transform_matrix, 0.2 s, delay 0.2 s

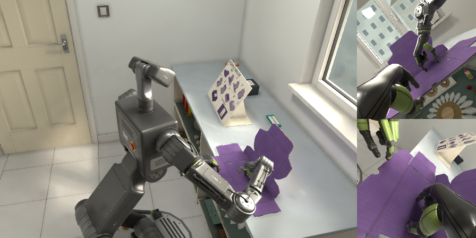R 441 -253 777, 6 -1 -100, 35 94 1, 30, tips 15 18 123, 15 82 125, 6 44 72, -10 41 64, -21 39 58. L 323 -129 784, 54 -28 -80, -71 35 -60, 10, tips 16 -29 123, 16 -65 124, 6 -43 73, -10 -40 65, -21 -39 59. Base. Camera -444 -1024 1905, 43 70 -56, 86 -52 1
right matrix: -0.934 0.354 0.057 0.441 0.354 0.935 -0.014 -0.253 -0.058 0.007 -0.998 0.777; gripper: 0.030; thumb: 0.015 0.018 0.123; index: 0.015 0.082 0.125; middle: 0.006 0.044 0.072; ring: -0.010 0.041 0.064; little: -0.021 0.039 0.058
left matrix: -0.450 -0.713 0.537 0.323 -0.893 0.354 -0.278 -0.129 0.008 -0.605 -0.796 0.784; gripper: 0.010; thumb: 0.016 -0.029 0.123; index: 0.016 -0.065 0.124; middle: 0.006 -0.043 0.073; ring: -0.010 -0.040 0.065; little: -0.021 -0.039 0.059
base: 0.000 0.000 0.000

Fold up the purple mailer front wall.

right matrix: -0.935 0.352 0.046 0.439 0.352 0.936 -0.020 -0.256 -0.050 -0.002 -0.999 0.765; gripper: 0.044; thumb: 0.015 0.007 0.124; index: 0.015 0.087 0.125
left matrix: -0.451 -0.714 0.536 0.345 -0.893 0.355 -0.278 -0.135 0.008 -0.603 -0.797 0.763; gripper: 0.012; thumb: 0.015 -0.027 0.124; index: 0.015 -0.067 0.125; middle: 0.006 -0.043 0.074; ring: -0.010 -0.040 0.066; little: -0.021 -0.039 0.060
